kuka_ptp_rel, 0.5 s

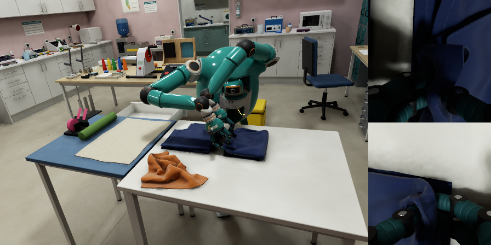R joints 66 73 -52 118 -100 61 -6, 475 -172 850, 22 39 -90, -38 -81 -44, 3, tips 0 -12 144, 12 9 145, -12 8 145. L joints 147 -9 -121 77 -52 66 157, 372 -125 850, 22 37 -90, 37 82 43, 0, tips 0 15 145, 12 -3 145, -12 -2 145. Torso joints 435. Base. Camera 1504 -470 1476, -90 10 -41, 15 98 -10

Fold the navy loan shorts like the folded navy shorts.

R: PTP_REL {A1 -0.26, A2 0.25, A3 0.01, A4 0.04, A5 0.05, A6 -0.25, A7 -0.24}
R: GRIP(0.2)
L: PTP_REL {A1 -0.18, A2 0.02, A3 0.08, A4 -0.23, A5 0.03, A6 -0.09, A7 -0.15}
L: GRIP(0.2)
